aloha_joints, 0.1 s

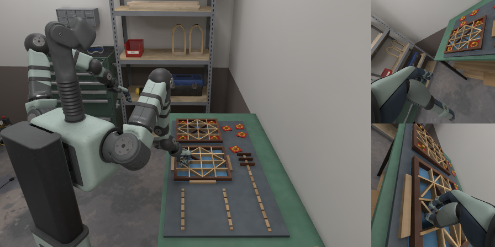R joints 127 -8 12 127 27 32 33, 445 -189 30, 0 -6 -100, 97 -24 1, 1, tips 13 32 103, 19 46 104, 5 45 104, -8 36 47. L joints 161 24 27 124 35 -4 -6, 482 185 253, 0 0 -100, -100 0 0, 81, tips 13 10 103, 18 -89 104, 3 -89 105, -11 -90 102. Torso joints 709. Base. Camera -457 -706 834, 76 43 -48, 49 -87 1
[2.810, 0.412, 0.472, 2.156, 0.617, -0.075, -0.105, 1.00, 0.013, 0.010, 0.103, 0.018, -0.089, 0.104, 0.003, -0.089, 0.105, -0.011, -0.090, 0.102, 2.220, -0.143, 0.204, 2.225, 0.465, 0.558, 0.578, 0.01, 0.013, 0.032, 0.103, 0.019, 0.046, 0.104, 0.005, 0.045, 0.104, -0.008, 0.036, 0.047, 0.709, 0.000, 0.000, 0.000]

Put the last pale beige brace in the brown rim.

[2.812, 0.412, 0.472, 2.157, 0.618, -0.077, -0.105, 1.00, 0.013, 0.010, 0.103, 0.018, -0.089, 0.104, 0.003, -0.089, 0.105, -0.011, -0.090, 0.102, 2.216, -0.143, 0.203, 2.225, 0.464, 0.559, 0.578, 0.02, 0.013, 0.031, 0.103, 0.019, 0.047, 0.104, 0.005, 0.046, 0.104, -0.008, 0.036, 0.047, 0.708, 0.000, 0.000, 0.000]
